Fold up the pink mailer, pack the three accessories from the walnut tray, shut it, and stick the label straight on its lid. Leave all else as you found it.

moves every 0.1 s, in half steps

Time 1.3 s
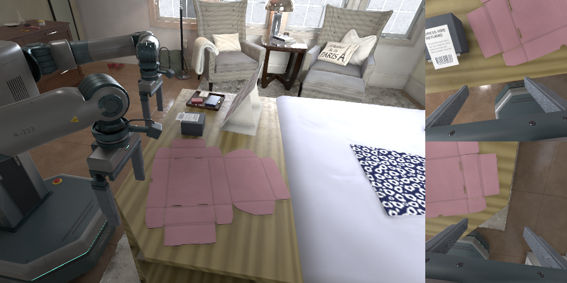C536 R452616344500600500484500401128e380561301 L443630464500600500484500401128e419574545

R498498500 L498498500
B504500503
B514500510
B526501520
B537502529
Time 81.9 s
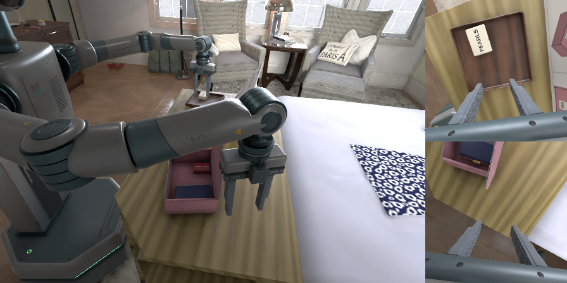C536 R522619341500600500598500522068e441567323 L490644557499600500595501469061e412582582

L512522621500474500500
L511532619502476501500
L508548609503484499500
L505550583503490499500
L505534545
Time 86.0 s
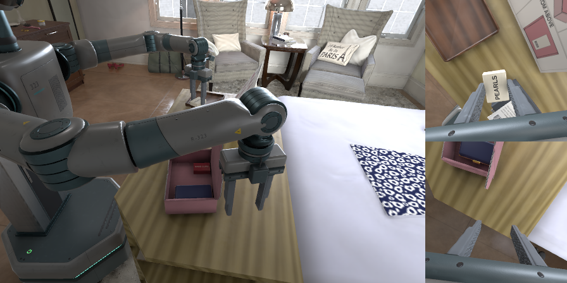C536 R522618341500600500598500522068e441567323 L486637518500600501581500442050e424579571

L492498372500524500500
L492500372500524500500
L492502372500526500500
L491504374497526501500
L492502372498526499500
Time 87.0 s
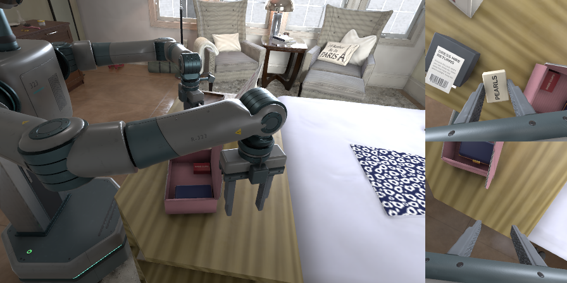C536 R522619341500600500598500522068e441566323 L481637457500600500551500414050e448579534

L494510372500528500500
L496512371500530500500e525500401
L498512372500532500500e520500402
L500512372500534500500e515500398
L502508373498534499500e511498397
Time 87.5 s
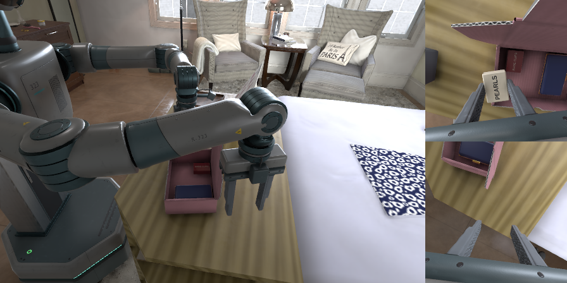C536 R522618341500600500598500522068e441566323 L480638430500600501530501405050e454579508

Re500500500 L502514373498536499500e504502392
L503512371498536499500e498500391
Re499502502 L501512396500528500500
L503506438501516498500
hold
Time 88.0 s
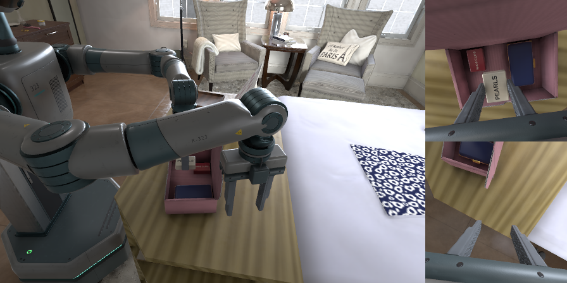C536 R522618340500600500598500522068e441567323 L480640405500600501507501400050e454578484

hold
hold
hold
hold
L501544496
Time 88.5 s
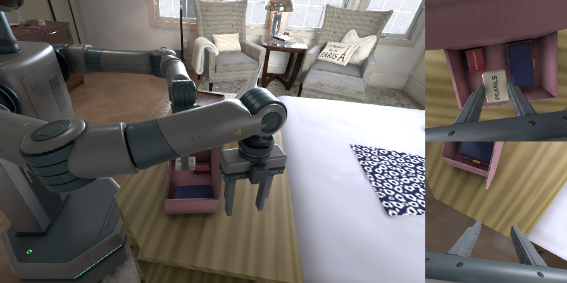C536 R522619341500600500598500522068e441567323 L480641406500600500506500400050e454579484

L502584494497500501500
L501598496
L503576499
L501548498
L501528498
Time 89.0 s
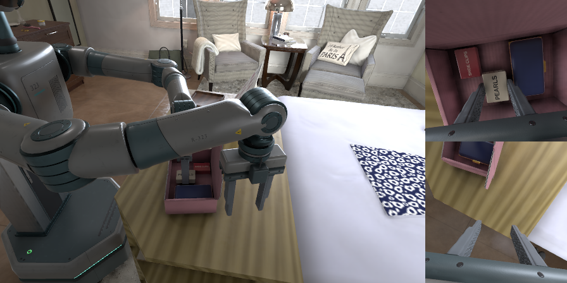C536 R522619341500600500598500522068e441567323 L480657405500600499506499400050e454589484

L503516499
L503508499
hold
hold
L503502499502500501510
L503504499502500501507
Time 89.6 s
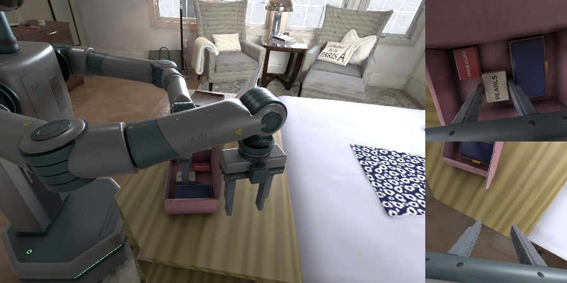C536 R522619341500600500598500522068e441567323 L480658405500600500507500400060e454590484

hold
hold
L501498498
L501478498
L503452497
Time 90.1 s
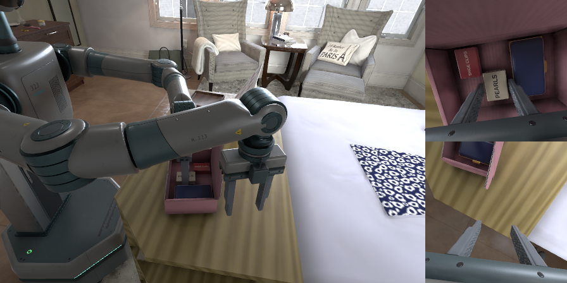C536 R522619341500600500598500522068e441567323 L480655405500600500506500400057e454589484

L503424497
L503410503498500499490
L509418532492500500500
L518438564485500500490
L527452588479498500500e501486637
